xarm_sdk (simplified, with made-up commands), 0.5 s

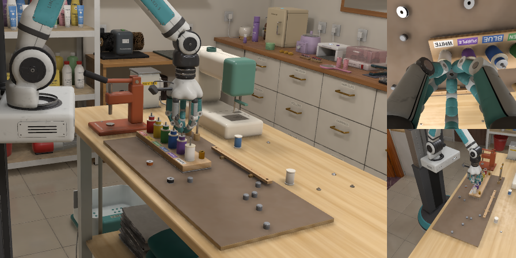R 483 11 938, 0 -3 -100, 69 73 -2, 15, tips 0 -14 147, 13 -4 146, 10 12 147, -10 14 147, -14 -5 147. Camera 179 -1447 1410, 21 93 -31, 98 -21 5
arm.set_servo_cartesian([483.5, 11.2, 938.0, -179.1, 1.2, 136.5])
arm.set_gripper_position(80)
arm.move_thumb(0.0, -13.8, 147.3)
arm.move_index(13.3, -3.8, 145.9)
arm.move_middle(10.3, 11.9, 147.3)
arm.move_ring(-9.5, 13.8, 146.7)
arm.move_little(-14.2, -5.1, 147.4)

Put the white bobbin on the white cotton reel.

arm.set_servo_cartesian([503.3, -3.6, 933.7, -178.9, 1.6, 142.9])
arm.set_gripper_position(1)
arm.move_thumb(0.0, -1.7, 140.9)
arm.move_index(0.6, -1.0, 138.7)
arm.move_middle(-1.4, -1.1, 137.7)
arm.move_ring(-0.4, -0.6, 137.3)
arm.move_little(2.7, 1.8, 137.1)
